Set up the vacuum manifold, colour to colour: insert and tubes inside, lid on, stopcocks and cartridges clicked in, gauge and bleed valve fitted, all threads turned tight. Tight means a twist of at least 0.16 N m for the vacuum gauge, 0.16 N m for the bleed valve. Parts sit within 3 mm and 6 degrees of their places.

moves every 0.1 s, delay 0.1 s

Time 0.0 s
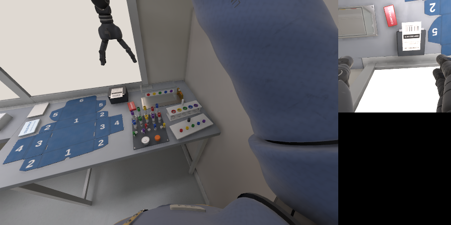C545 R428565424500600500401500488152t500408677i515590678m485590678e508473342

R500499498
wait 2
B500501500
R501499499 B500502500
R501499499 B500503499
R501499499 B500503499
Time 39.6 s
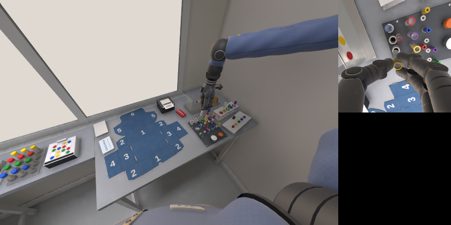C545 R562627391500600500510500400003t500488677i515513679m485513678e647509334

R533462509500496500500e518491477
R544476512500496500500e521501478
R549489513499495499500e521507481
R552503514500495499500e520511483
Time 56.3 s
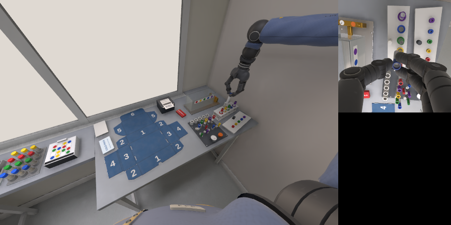C545 R613616409499600500549501413003t500486677i515510678m485513678e664510315

R525525507501499499500e503512502
R512525503
R503519501501499499500
R500511499
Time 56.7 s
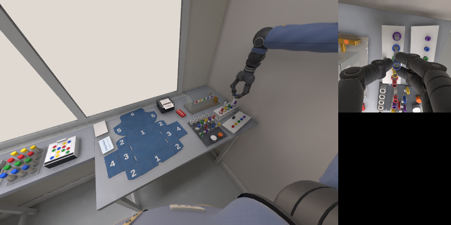C545 R625625413499600500550501414003t500486677i515510678m485513678e665514314

hold
hold
hold
R499500499502500500500
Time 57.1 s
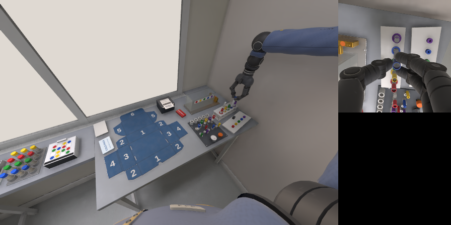C545 R626628413500600500551500414003t500486677i515510678m485513678e666515315

R499502499503500501500
R499505498503500502500
R499507498502500502500
R499513498e504515501
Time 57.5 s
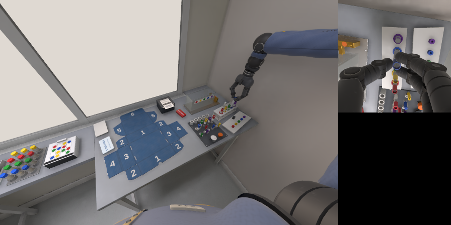C545 R626629413498600503551504414003t500486677i515510678m485513678e668517312

R499519499e504520503
R499523499
R499523499
R499517498
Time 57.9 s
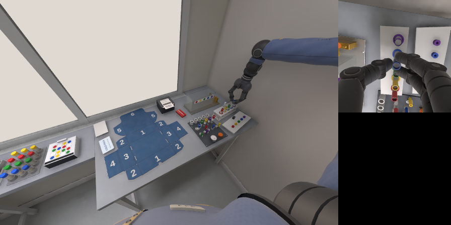C545 R626638413498600504551505414003t500486677i515510678m485513678e669523313

R499511498
R499504498
hold
hold
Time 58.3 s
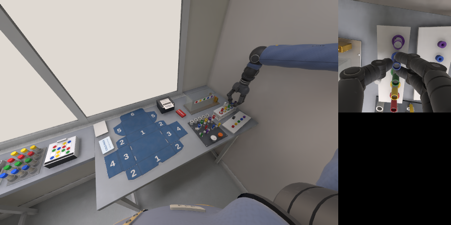C545 R626643413498600504551505414003t500486677i515510678m485513678e669526314

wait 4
Rt500502499m500499500
Rt500501500i500499500
Rt500499500i500501500m500501500
Rt500497500i500503500m500502500
Rt500496500i500504500m500504500
Rt500495500i500506500m500505500
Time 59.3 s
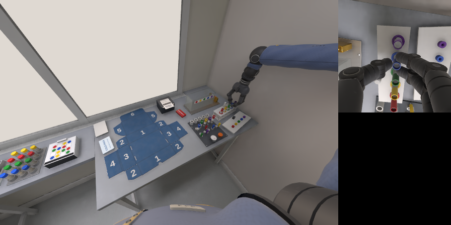C545 R626643413498600504551505414007t500484677i515511678m485515678e669526314

Rt500494500i500510500m500508500
R499498499i500507500m500504500
hold
hold
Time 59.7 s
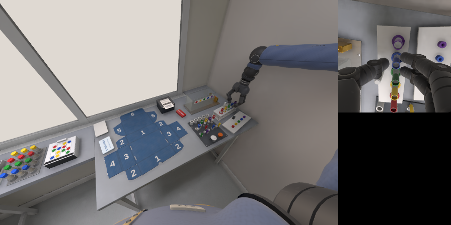C545 R626643413498600504551505414021t500478677i515520678m485521678e669526314

R499497499t500500499
R499490499
R499483499500502500500
R497480498498507500500
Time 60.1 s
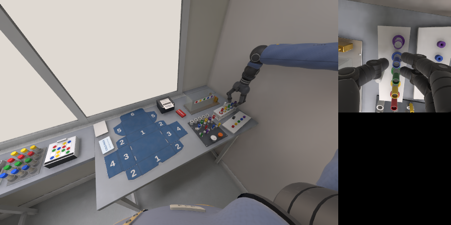C545 R626641413498600504551505414021t500478676i515521678m485521678e669525313

R495481499496514501500
R492484500494525502500
R491489501492533503500e487498517
R490493500491536504500e487499517
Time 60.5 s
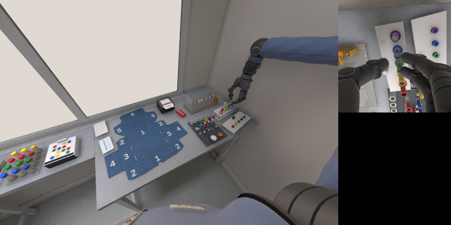C545 R624635413496600499525500403021t500478676i515521678m485521678e668523315

R490493500491537505500
R491495499492538506500
R491497499493538507500
R491499499494537508500
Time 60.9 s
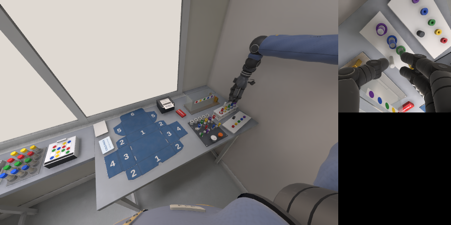C545 R620633414485599492472488405021t500478676i515521678m485521678e665524319

R492500498496536509500e513518488
R492501498497531508500e514515485
R494502498498525507500
R495502499500517505500
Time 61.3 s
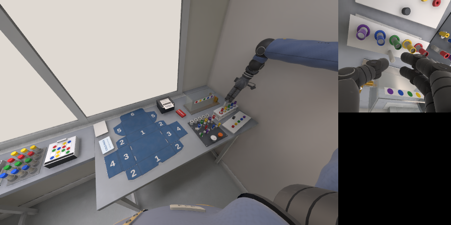C545 R616634414471596496433477430021t500478676i515521678m485521678e670531314

R497503499500510503500
R498501498500505502500
hold
R499498499
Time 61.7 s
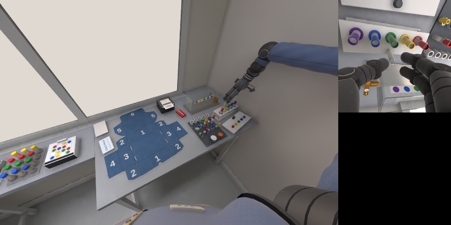C545 R615635414467594500425474440021t500478676i515521678m485521678e674534310

hold
R499500499
R499504499
R499509498
R499514498500499499500
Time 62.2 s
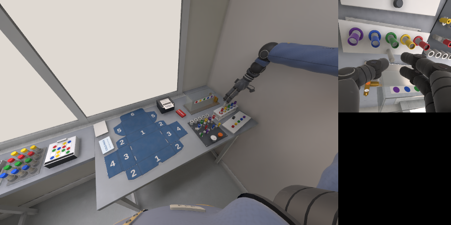C545 R615636414467594501425474439021t500478676i515521678m485521678e674535310

R499516499
R498513499
R499508499
R499503498
